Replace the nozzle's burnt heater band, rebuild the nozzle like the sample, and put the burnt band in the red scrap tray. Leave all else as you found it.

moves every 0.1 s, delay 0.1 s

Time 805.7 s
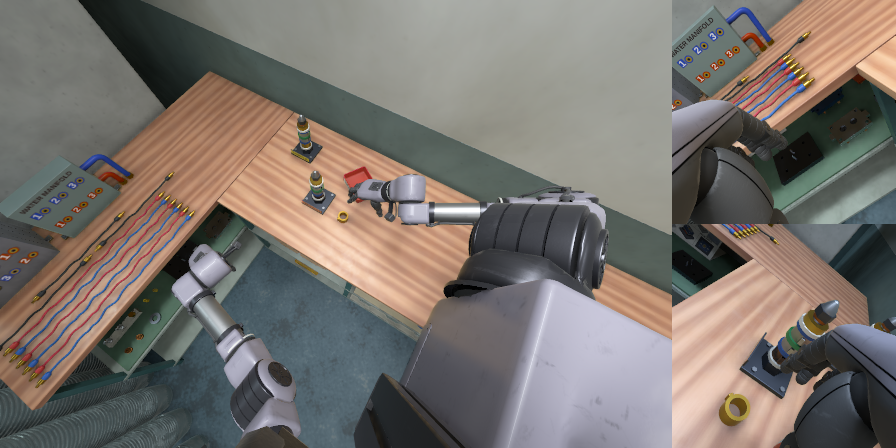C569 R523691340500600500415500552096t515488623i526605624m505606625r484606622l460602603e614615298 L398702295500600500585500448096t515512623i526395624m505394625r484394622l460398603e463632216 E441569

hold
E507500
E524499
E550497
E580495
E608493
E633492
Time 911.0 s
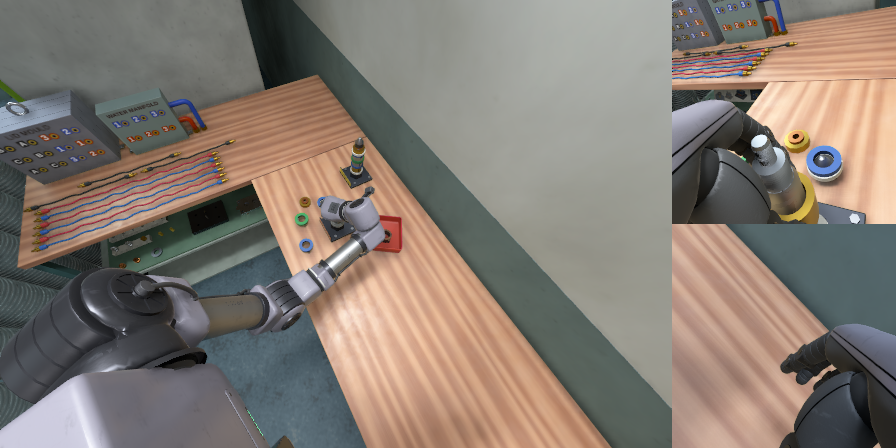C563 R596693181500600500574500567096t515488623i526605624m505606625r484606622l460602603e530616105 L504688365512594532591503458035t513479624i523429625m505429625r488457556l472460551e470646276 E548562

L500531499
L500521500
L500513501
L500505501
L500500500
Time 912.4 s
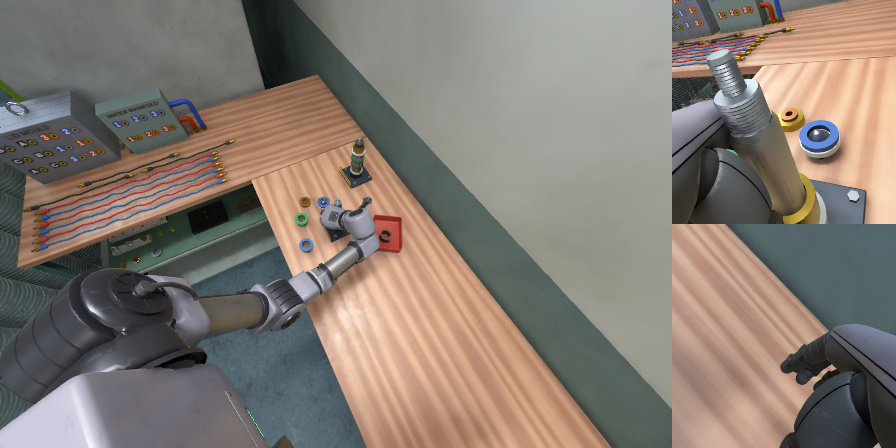C563 R596693181500600500574500567096t515488623i526605624m505606625r484606622l460602603e530616105 L503699365512594532591503458040t515482624i523426625m505427625r488457556l472460551e469646276 E548562

L495493490t500506500i501493500m500493500r500501503l500501502
L489493479499503500500t500509500i501490500m500490500r500502506l500501504
L484495470499506500500t500509500i501490500m500489500r500503507l500501504
L483498473500511500500r500501506l500501505
L486500483500516500500t500502500i500498500m500497500r500500504l500501504
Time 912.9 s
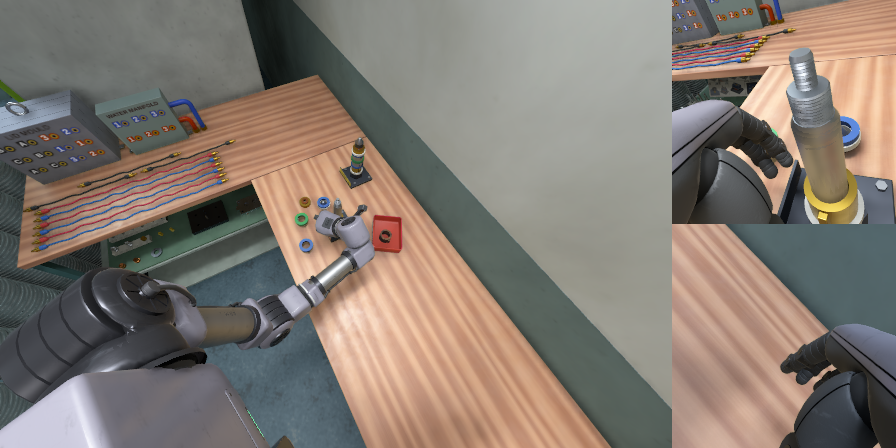C563 R596693181500600500574500567096t515488623i526605624m505606625r484606622l460602603e530616105 L498696354515594530587502450062t515492624i524414626m505414625r489460563l473461555e461650264 E548562

L488501491500518500500m500501500l500501504
L489501494500519500500m500501500r500500502
L490502494500519500500
L491502495500519500500
L491501497501518500500
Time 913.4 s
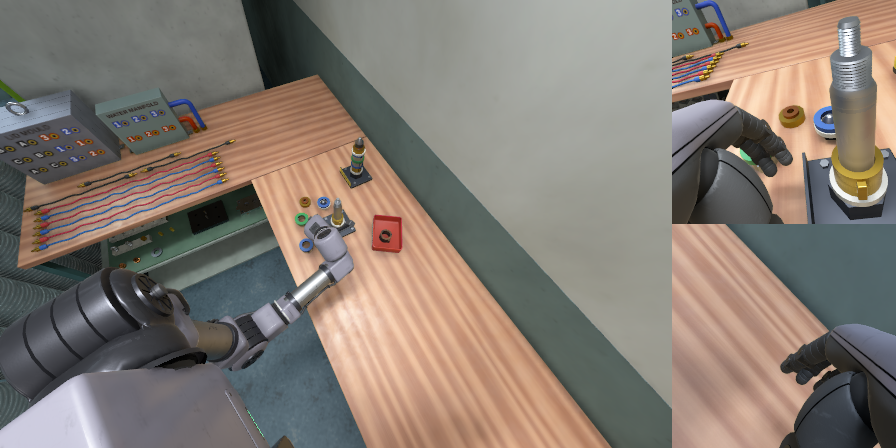C563 R596693181500600500574500567096t515488623i526605624m505606625r484606622l460602603e530616105 L493697350523594524567502426062t515492624i524414626m505415625r489460566l473462559e449653257 E548562

L491501497501518500500
L491502497500518500500
L492502497500518500500
L492501498500519499500
L492502497500519499500
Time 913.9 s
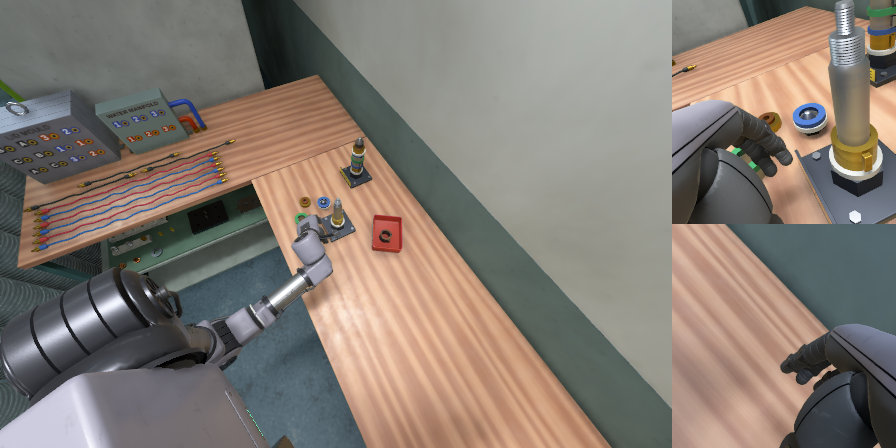C563 R596693181500600500574500567096t515488623i526605624m505606625r484606622l460602603e530616105 L489698348530594514536503407062t515492624i524414626m505415625r489460566l473462559e431652254 E548562

L491502497500518500500
L492502497500518500500
L492502498500519500500
L492502498500518500500
L492501498500518500500
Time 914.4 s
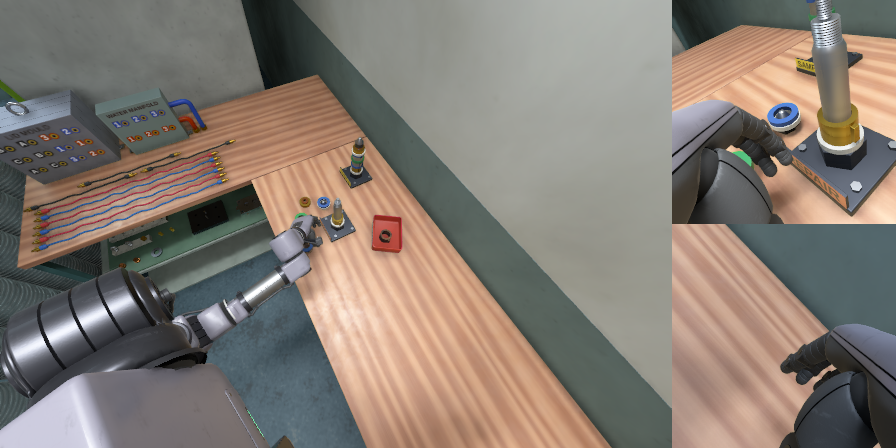C563 R596693181500600500574500567096t515488623i526605624m505606625r484606622l460602603e530616105 L484699346533594503502503400062t515492624i524414626m505415625r489460566l473462559e415648258 E548562

L492502497500518500500
L492501497500518499500
L493501497499518499500
L492502498499518500500
L492502498500518500500
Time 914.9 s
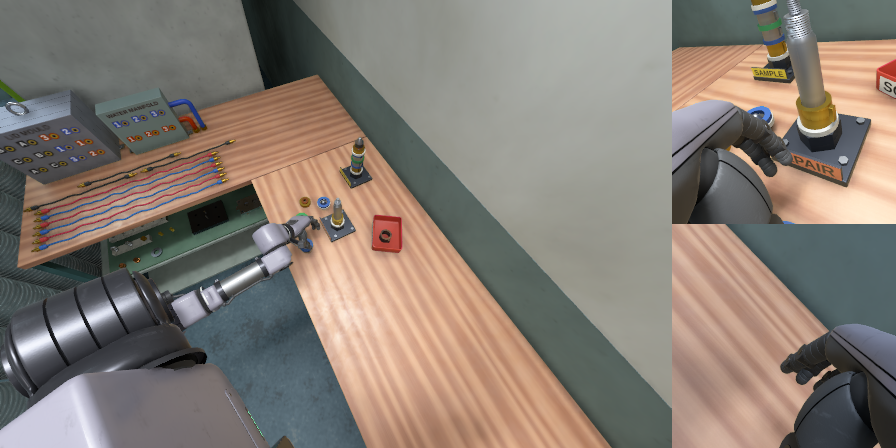C563 R596693181500600500574500567096t515488623i526605624m505606625r484606622l460602603e530616105 L480700344532594492469502405062t515492624i524414626m505415625r489460566l473462559e402642266 E548562

L493502498500518500500
L493501497500518500500
L493502498500519500500
L492503497500518500500
L493504498499517500500
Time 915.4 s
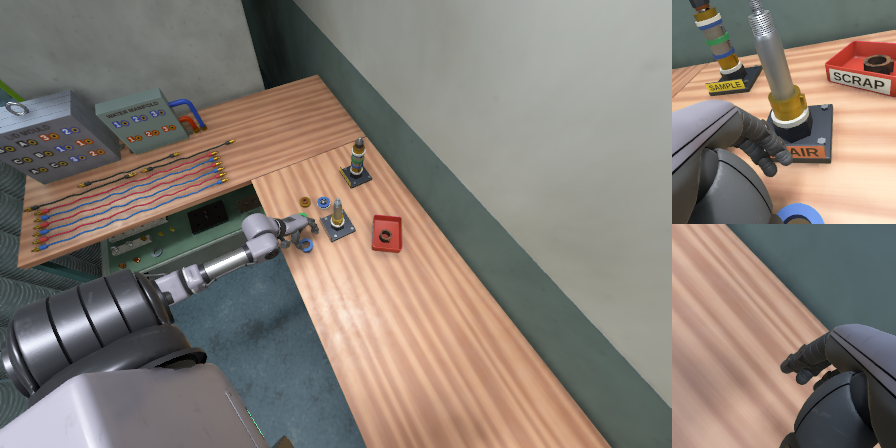C563 R596693181500600500574500567096t515488623i526605624m505606625r484606622l460602603e530616105 L476701343528594482440503420062t515492624i524414626m505415625r489460566l473462559e393634276 E548562

L494506498499516500500
L496508499500511500500
L498509499500506500500
L499506498500503500500
hold
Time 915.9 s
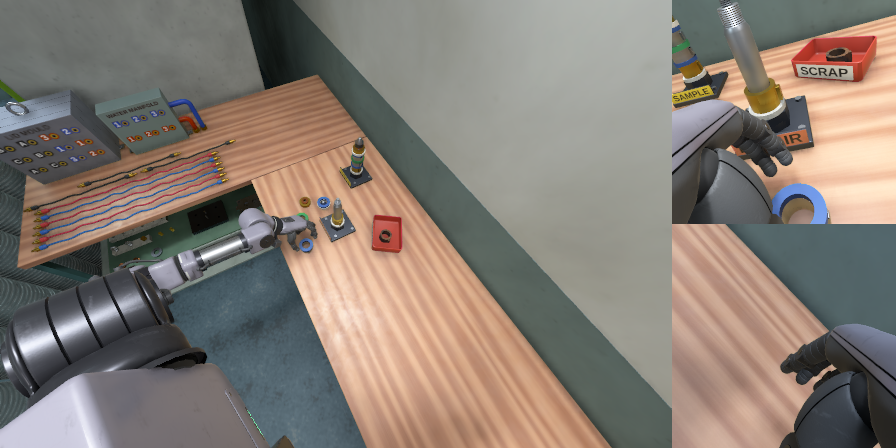C563 R596693181500600500574500567096t515488623i526605624m505606625r484606622l460602603e530616105 L474705342524594477427502432062t515492624i524414626m505415625r489460566l473462559e391632281 E548562

hold
hold
L500507500t500498500i500501500m500502500
L500513500t500495500i500505500m500505500
L501512500
L501508500t500495500i500505500m500505500
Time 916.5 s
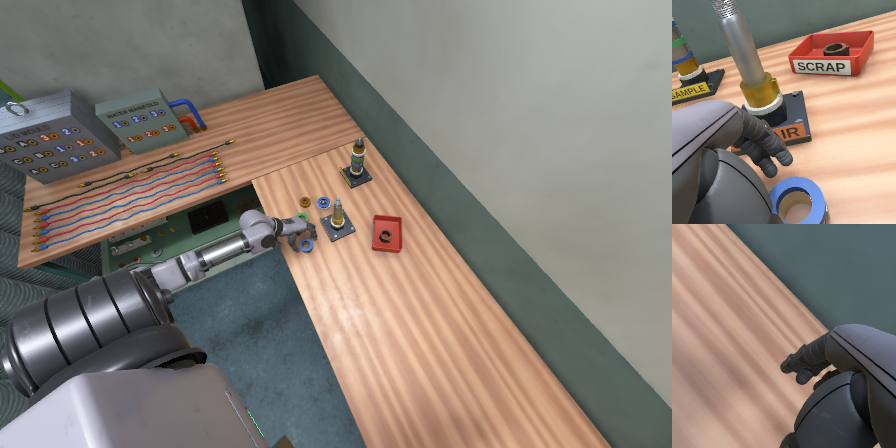C563 R596693181500600500574500567096t515488623i526605624m505606625r484606622l460602603e530616105 L474708341524594477426503433056t515489624i524417626m505418625r489460566l473462559e394634280 E548562

L500505501t500496500i500505500m500505500
Lt500496500i500505500m500505500
L500500500t500496500i500505500m500505500
Lt500501500i499505500m500505500
L500500500499500500500i500500499m500501500
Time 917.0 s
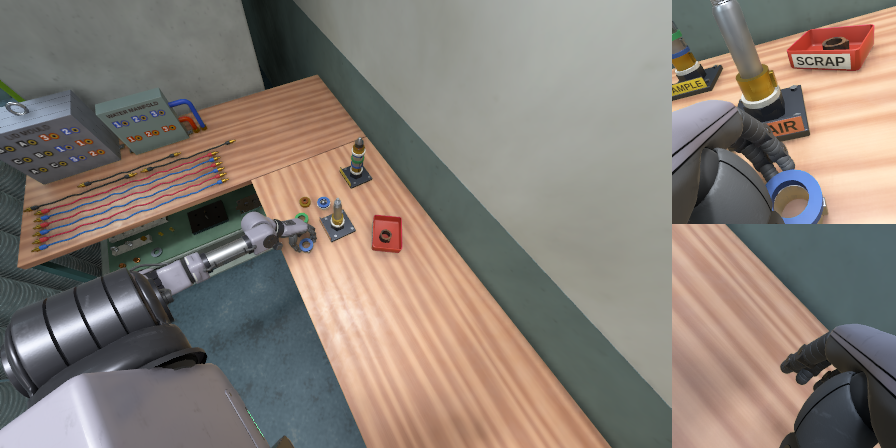C563 R596693181500600500574500567096t515488623i526605624m505606625r484606622l460602603e530616105 L474710342524594477426503433046t515485625i523423626m505425625r489460566l473462559e395635280 E548562

Lt501492499i500503499m500502499r500500499
Lt501482498i500506499m500504499r500500497l500500498
Lt502477496i499509499m500509498
Lt501480496m500509497r500500497l500500497
Lt502480496i499512498m500512497r500500497
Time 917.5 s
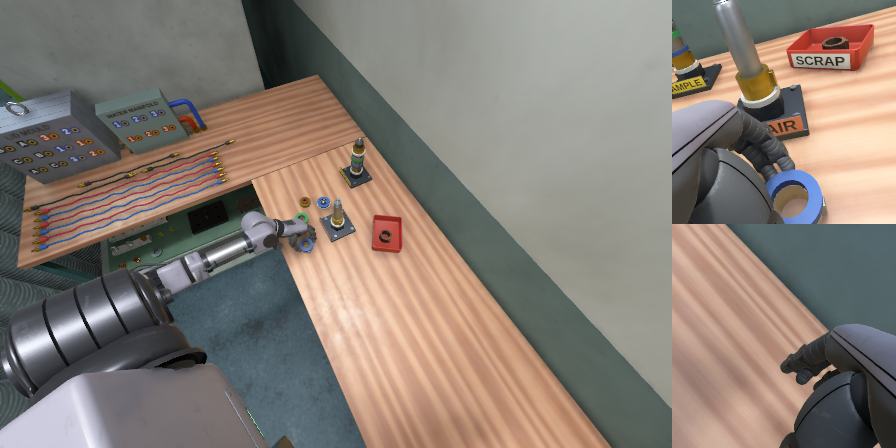C563 R596693181500600500574500567096t515488623i526605624m505606625r484606622l460602603e530616105 L474710342524594476426502433043t515483624i523424625m505425625r489460564l473462557e395635280 E548562

L500499500l500500498
L500493500r500500497l500500498
L500486500
L500473501m500511497r500499497l500499498
L503461503
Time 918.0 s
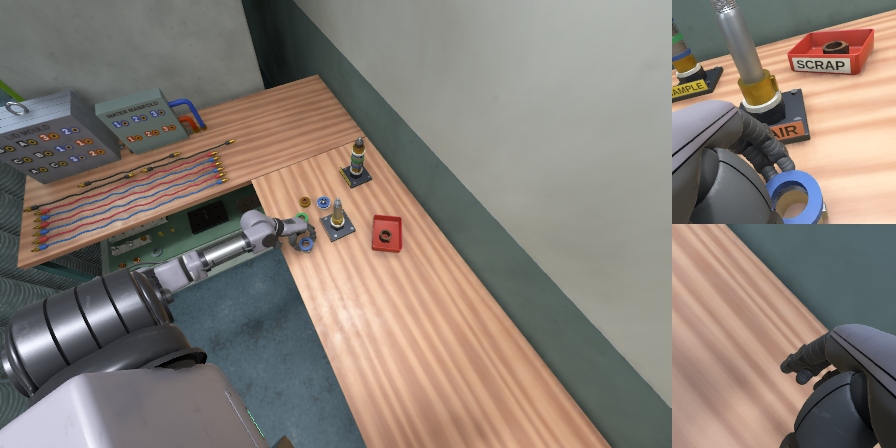C563 R596693181500600500574500567096t515488623i526605624m505606625r484606622l460602603e530616105 L474706342524594476426502432043t515483624i523424625m505426625r489460559l473462554e391631282 E548562

L510454509r500499498l500499498
L518454515
L524454518r500499498l500499498
L525454520
L525455520
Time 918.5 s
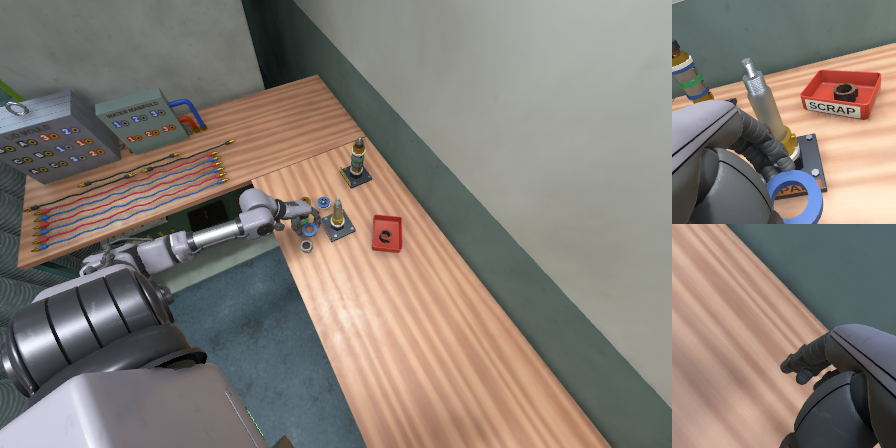C563 R596693181500600500574500567096t515488623i526605624m505606625r484606622l460602603e530616105 L482682348524594477426502432043t515483624i523424625m505426625r488458556l472461552e389622295 E548562

L525456520
L527459522
L530464524
L531480525
L530497524
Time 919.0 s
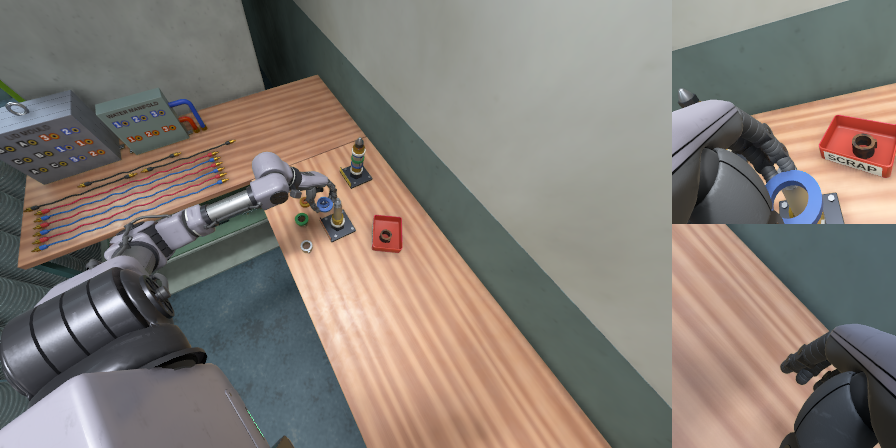C563 R596693181500600500574500567096t515488623i526605624m505606625r484606622l460602603e530616105 L495662358524594476426502432043t515483624i523424625m505426625r488458556l472460551e400624304 E548562

L520509514
L509512506
L501509501
hold
hold
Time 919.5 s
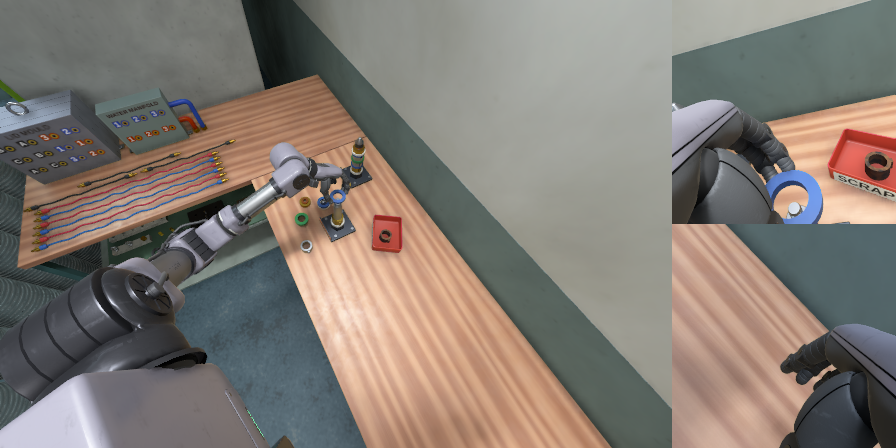C563 R596693181500600500574500567096t515488623i526605624m505606625r484606622l460602603e530616105 L504664365524594476426502433043t515483624i523424625m505426625r488458556l472460551e416634304 E548562

hold
L500506500
L500513500
L500520500501499500500
L499524500
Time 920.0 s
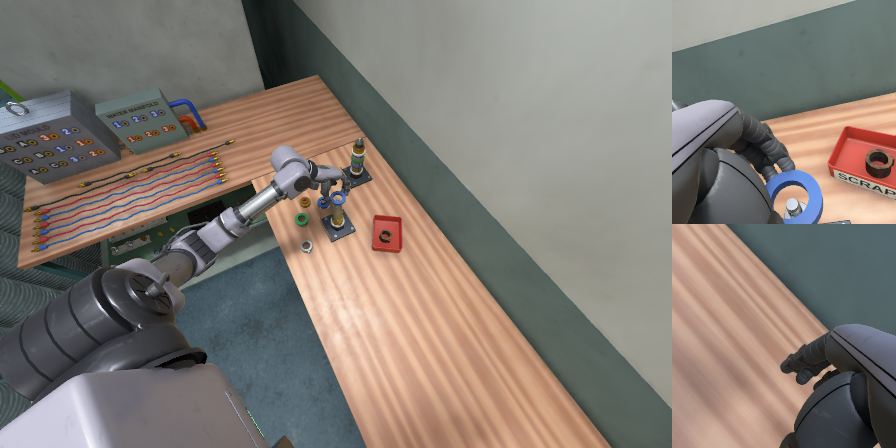C563 R596693181500600500574500567096t515488623i526605624m505606625r484606622l460602603e530616105 L504668365524594477426502432043t515483624i523424625m505426625r488458556l472460551e418636302 E548562

L500525500500500500500
L500525500
L500528500
L500534500
L500537500
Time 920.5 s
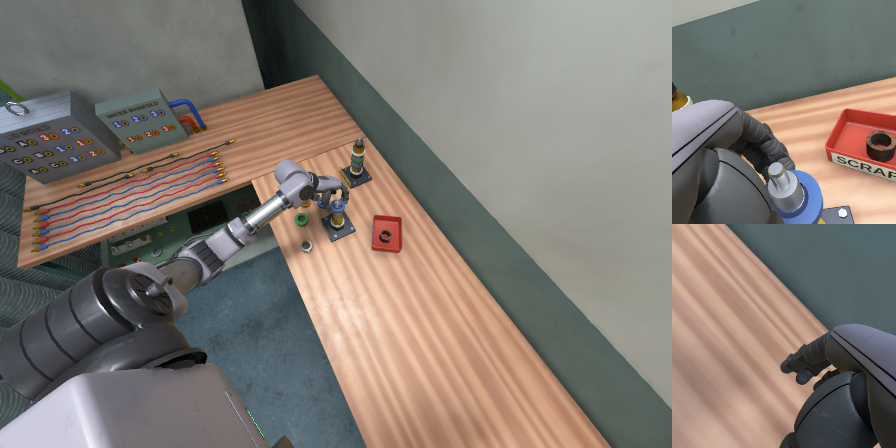C563 R596693181500600500574500567096t515488623i526605624m505606625r484606622l460602603e530616105 L503683365524594477426502432043t515483624i523424625m505426625r488458556l472460551e422640297 E548562

L500535500
L500525500
L500515500
L500506500
hold
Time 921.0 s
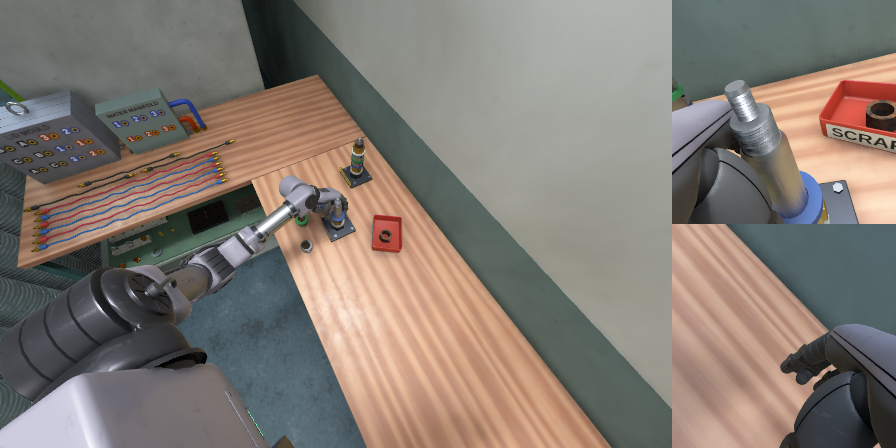C563 R596693181500600500574500567096t515488623i526605624m505606625r484606622l460602603e530616105 L504696365524594477426502432043t515483624i523424625m505426625r488458556l472460551e427642295 E548562

L500500500
hold
Lt501484498i499508499m500508498
Lt500495500i500503500m500503500
L500499500t500501500i500499500m500499500
hold
L500499500i500499500m500499500
L500494500t501500500i500499500m500499500
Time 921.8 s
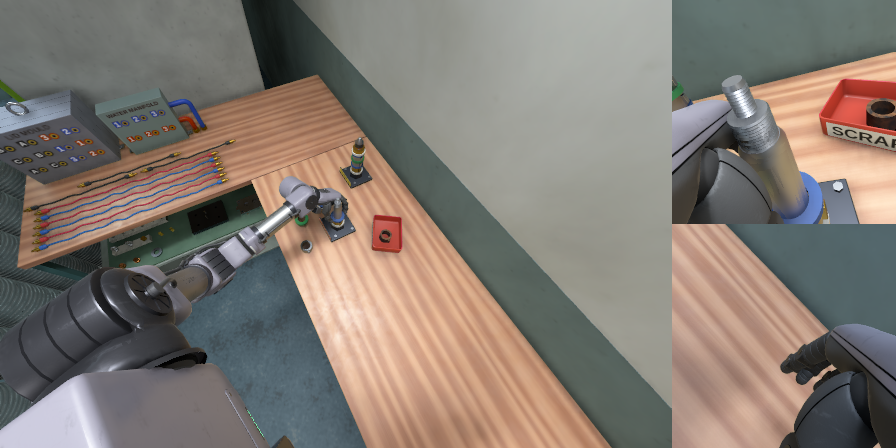C563 R596693181500600500574500567096t515488623i526605624m505606625r484606622l460602603e530616105 L504696365524594477427502432047t514485625i523423625m505424626r488458556l472460551e427642295 E548562

L500485500t500502500i500497500m500497500
L500470501t500505500i500495500m500493500r500501503l500501502
L500458501t500504500m500494500r500501505l500501504
L499449501t500502500r500501506l501502505
L498444499r500501506l500501505
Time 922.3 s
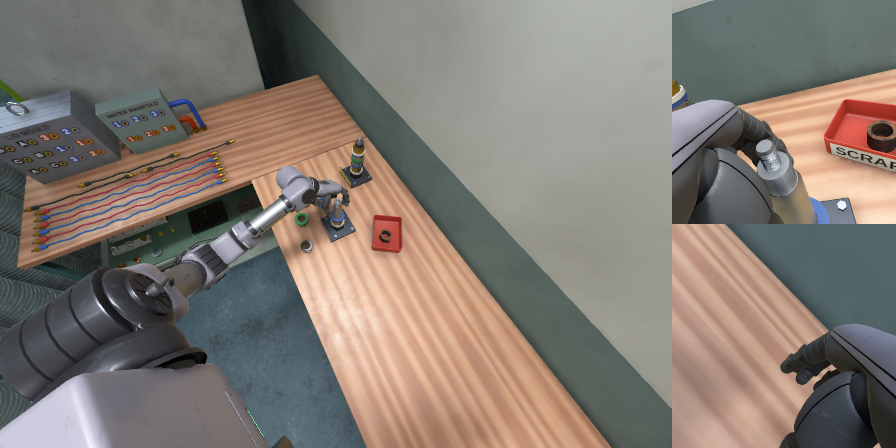C563 R596693181500600500574500567096t515488623i526605624m505606625r484606622l460602603e530616105 L504679365524594477427503432056t515489625i524418625m505418626r488459560l473462555e420639299 E548562

L493448494r500501505l500501504
L485456488l500500503
L471477478r500500502
L461498470r500500501
L462521468
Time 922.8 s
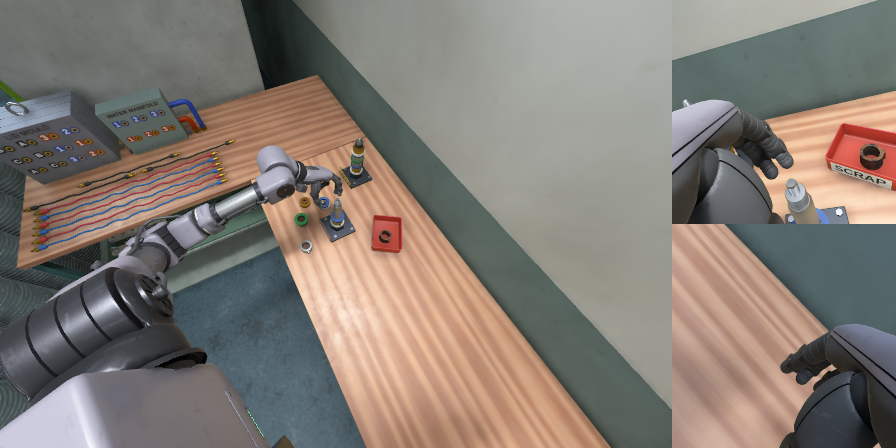C563 R596693181500600500574500567096t515488623i526605624m505606625r484606622l460602603e530616104 L492662357524594478427502432056t515489625i524418625m505417626r489460566l473462559e395620304 E548562

L469536473
L477547480
L481553484
L483554486
L483554487
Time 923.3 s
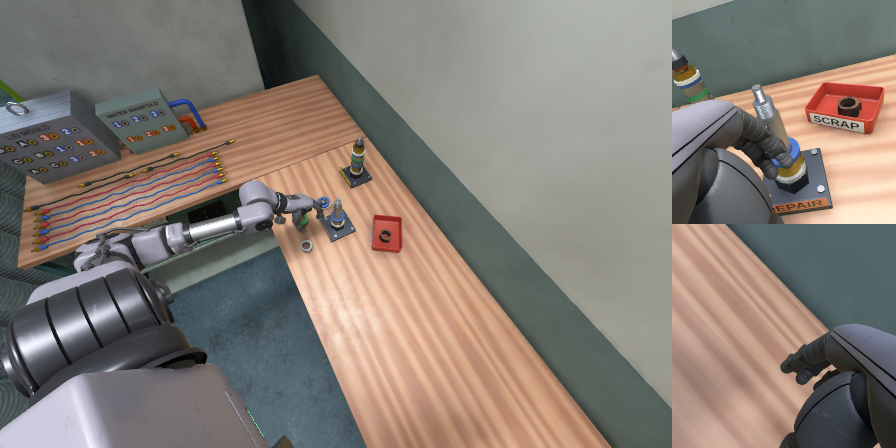C563 R596693181500600500574500567096t515488623i526605624m505606625r484606622l460602603e530616105 L480686346524594477427502432056t515489625i524418625m505417626r489460566l473462559e387623291 E548562

L485550488
L487545490
L492534493
L496522497
L499510500
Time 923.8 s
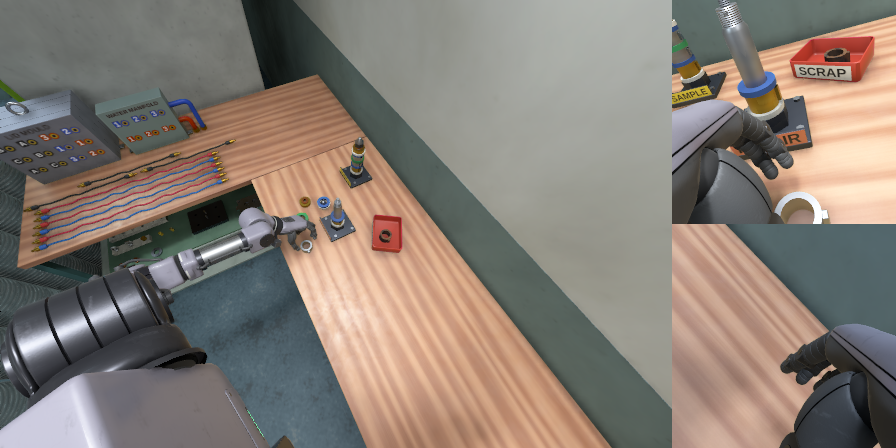C563 R596693181500600500574500567096t515488623i526605624m505606625r484606622l460602603e530616105 L474706341524594477426502432056t515489625i524418625m505417626r489460566l473462559e392633281 E548562

hold
hold
hold
L501507500t500498500i500502500m500502500
L501514500t500495500i500505500m500505500
L501515500m500505500
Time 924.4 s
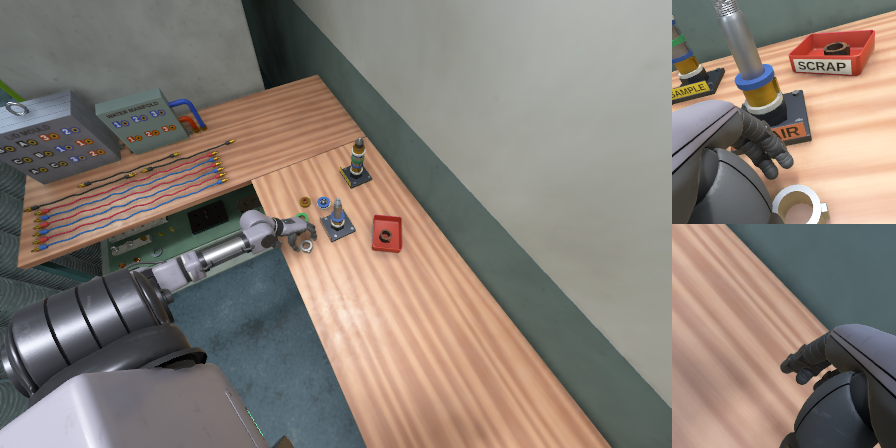C563 R596693181500600500574500567096t515488623i526605624m505606625r484606622l460602603e530616105 L474709342524594477426502432055t515488625i524419625m505418626r489460566l473462559e395635280 E548562

L500510500t500495500i500505500m500506500
Lt500496500i500505500m500506500
Lt500496500i500505500m500506500
Lt500496500i500505500m500506500
Lt500499500i500505500m500506500
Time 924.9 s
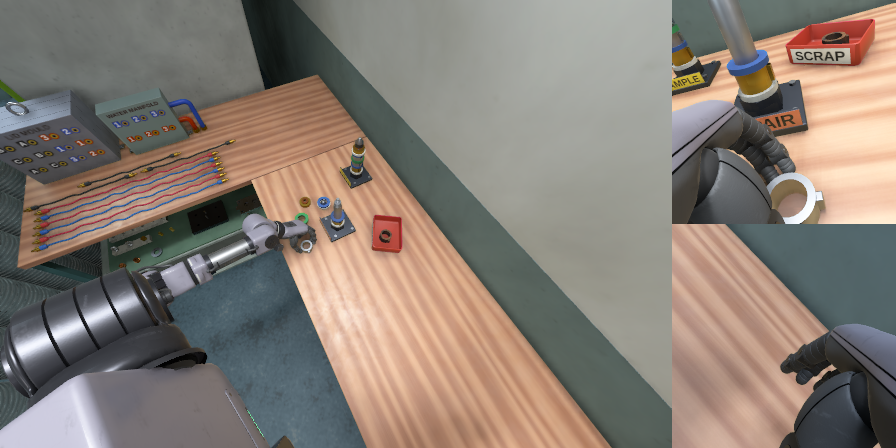C563 R596693181500600500574500567096t515488623i526605624m505606625r484606622l460602603e530616105 L474712342524594477427502432040t515482625i523427625m505427626r489460566l473462559e396636279 E548562

Li500501500m500501500
Lt501482496i499507498m500507497r500500499l500500499
Lt503466490i499514496m500514494r500500497l500500497
Lt505457483i498520494m500520491
Lt505459484r500500497
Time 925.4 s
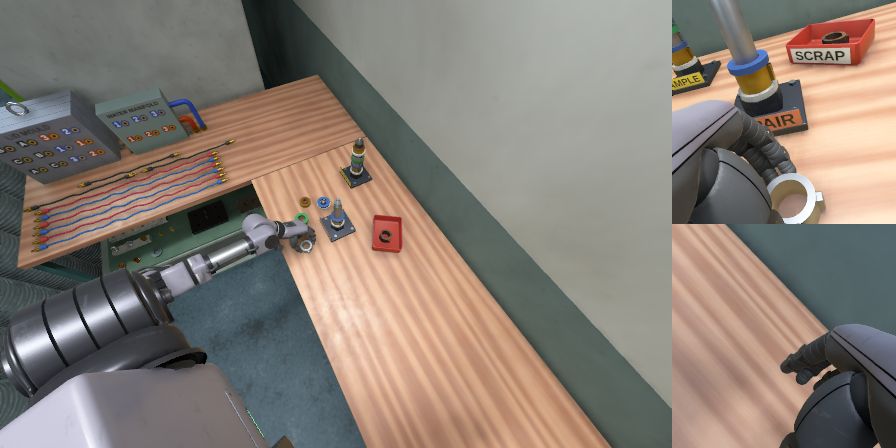C563 R596693181500600500574500567096t515488623i526605624m505606625r484606622l460602603e530616105 L474712341524594477427502432036t514480624i523429625m505429625r489460565l473462558e396636279 E548562

Lt505459484i498522493m500522491r500500497l500500498
Ll500500498
Lr500500497l500500498
Lt504466488i499518495m500518493l500499498
L500494500t503470491i499516496m500516494r500499497l500499498
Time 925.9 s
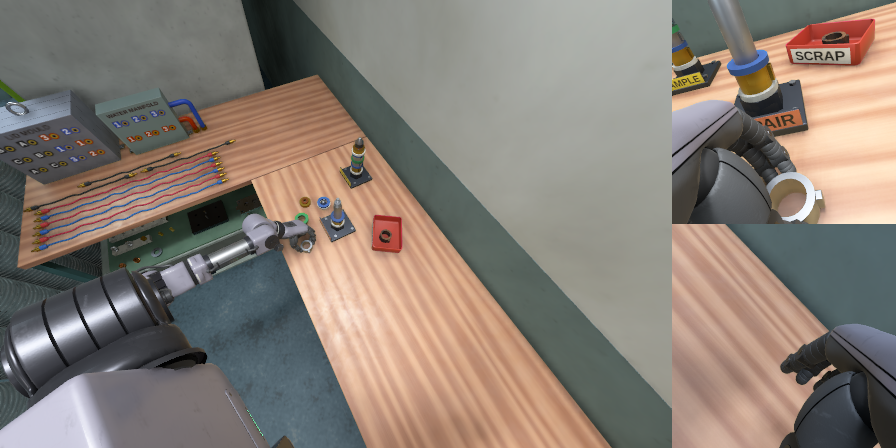C563 R596693181500600500574500567096t515488623i526605624m505606625r484606622l460602603e530616105 L474712342524594477427502432035t515479624i523429625m505429625r489460559l473462554e396636279 E548562

L500486500l500499498
L500472501r500499498l500499498
L502460503
L508452508t504466488i499518495m500518493r500499499l500499499
L516451513t504462486i498520494m500520492l500499499
